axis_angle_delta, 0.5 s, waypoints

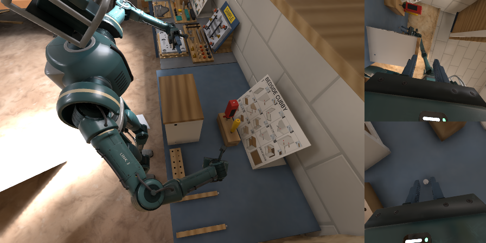R 498 -316 857, 17 46 -87, 94 -35 1, 28. L 420 309 1101, 13 -99 2, -1 2 100, 42. Base. Camera 283 -579 1712, 9 52 -85, 99 -16 1

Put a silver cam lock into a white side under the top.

right position: 0.1 0.4 -1.3; rotation: -0.81 -0.40 -0.43 0.1
